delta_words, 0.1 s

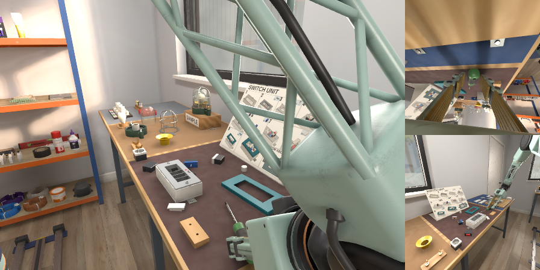R 87 359 365, -16 68 72, -98 -1 -21, 50. Base. Camera 390, -1 33 94, 100 3 0

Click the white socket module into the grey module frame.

R left 7 up 17 away 10 tipnear 1 cw 1 tipleft 1 B500500500
